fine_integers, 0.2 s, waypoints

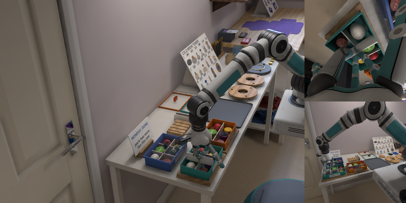R 411 504 83, 1 -7 -100, -2 -100 7, 1, tips 0 -4 145, 112 -37 129, 6 10 145, -6 10 145, -113 -37 129. Base. Camera -2 1631 988, 43 -77 -47, -89 -46 -6
41111,50359,8344,30664,-338,99,146,0,-376,14497,11250,-3672,12916,584,963,14537,-556,969,14538,-11257,-3658,12922,0,0,0

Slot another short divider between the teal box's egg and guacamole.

41071,50276,7836,30821,-346,245,0,0,1040,13439,11245,-3671,12916,-125,-105,13768,148,-105,13769,-11215,-3687,12957,-2,4,0
